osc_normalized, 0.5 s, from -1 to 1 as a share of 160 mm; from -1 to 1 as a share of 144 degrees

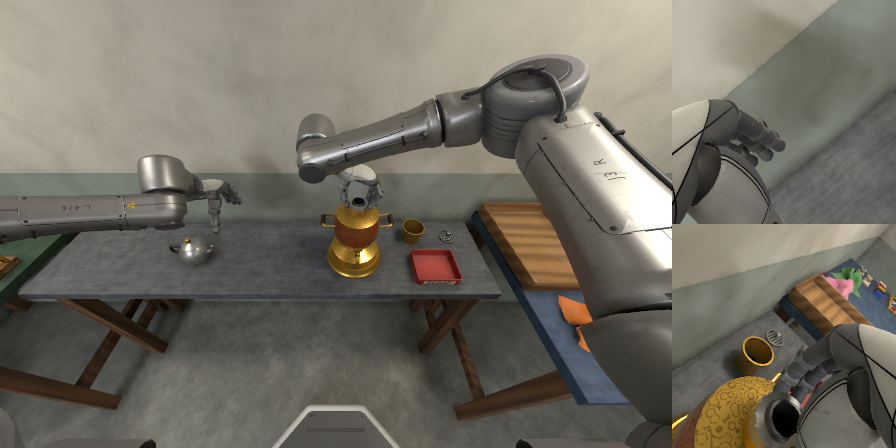R 641 -59 250, -1 0 -100, 23 -97 0, 46, tips 14 21 134, 25 83 135, 6 85 135, -11 79 132. L 637 320 203, 0 0 -100, -100 10 0, 104, tips 9 10 133, 25 -112 134, 7 -113 136, -11 -113 131. Base. Head 0 46. Camera 137 2 682, 69 0 -72, 0 -100 0

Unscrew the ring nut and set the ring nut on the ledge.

[-0.016, 0.002, 0.000, 0.004, 0.001, 0.388, 0.42, 0.004, 0.013, -0.007, 0.000, -0.007, -0.003, -0.001, -0.016, -0.007, -0.006, -0.012, 0.000, 0.000, 0.000, 0.000, 0.000, 0.000, 0.000, -1.00, 0.000, 0.000, 0.000, 0.000, 0.000, 0.000, 0.000, 0.000, 0.000, 0.000, 0.000, 0.000, 0.000, 0.000, 0.000, 0.000, 0.000]
